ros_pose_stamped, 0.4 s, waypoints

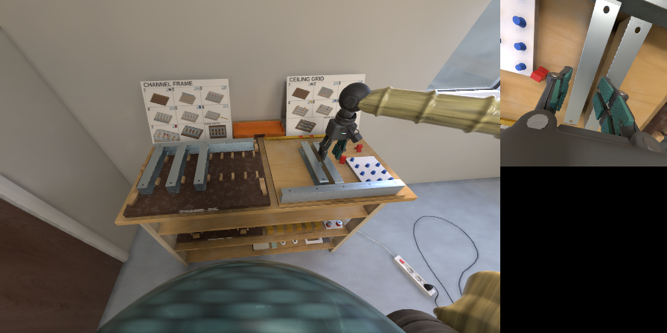R 651 -328 98, 0 0 -100, -7 100 0, 48. Base. Head 0 46. Camera 130 0 553, 70 0 -72, 0 -100 0
pose: {position: {x: 0.6508, y: -0.3282, z: 0.0980}, orientation: {x: -0.037, y: 0.999, z: -0.002, w: 0.001}}
gripper: {position: 0.0482}
base: {forward: 0.0000, left: 0.0000, turn_left: 0.000}
head: {pan: 0.000, tilt: 0.800}

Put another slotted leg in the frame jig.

pose: {position: {x: 0.6510, y: -0.3284, z: 0.0634}, orientation: {x: -0.041, y: 0.999, z: -0.002, w: 0.001}}
